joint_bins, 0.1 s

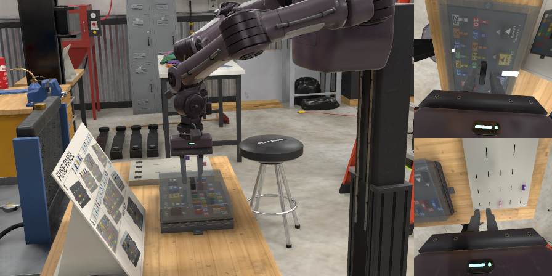R joints 66 64 -90 113 -74 -18 143, 381 -270 116, 0 0 -100, -12 -99 0, 14. L joints 79 6 -111 77 -66 -6 65, 452 -13 73, 0 0 -100, 99 -12 0, 32. Torso joints 938. Base. Camera 697 1353 565, -20 -94 -26, -98 22 -3

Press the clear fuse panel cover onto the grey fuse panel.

128 128 128 128 128 128 128 33 128 128 128 128 128 128 128 73 128 128 128 128
